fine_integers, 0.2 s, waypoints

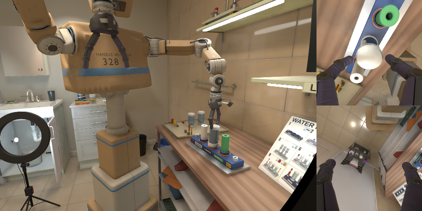R 293 -187 1301, 0 0 -100, 0 100 0, 126, tips 0 -74 146, 0 74 147. L 411 352 978, 0 0 -100, 9 -100 0, 62, tips 0 39 146, 0 -39 146. Base. Camera 815 -481 1286, -69 69 -22, 71 70 -2
29324,-18679,130068,-15,-31397,-6,12610,0,-7440,14611,0,7366,14673,41146,35150,97847,-31358,-1387,55,6184,0,3919,14552,0,-3925,14637,0,0,0

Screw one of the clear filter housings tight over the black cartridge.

29328,-18679,130067,-17,-31400,-9,12610,0,-7436,14613,0,7360,14675,41187,35233,97809,-30108,-8879,5,6237,0,3921,14552,0,-3963,14640,5,12,1
